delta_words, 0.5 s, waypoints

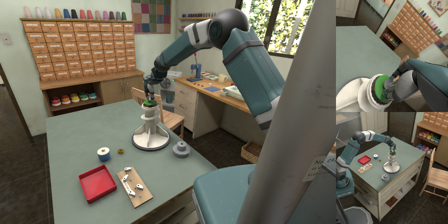R -92 364 850, 0 100 0, -54 1 84, 18, tips 15 24 125, 15 70 126, 6 43 74. Base. Camera 635, 1 46 89, 100 -2 0

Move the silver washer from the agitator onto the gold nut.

R right 0 tipaway 0 close 15t500505499i500496499m500500497 B500500500
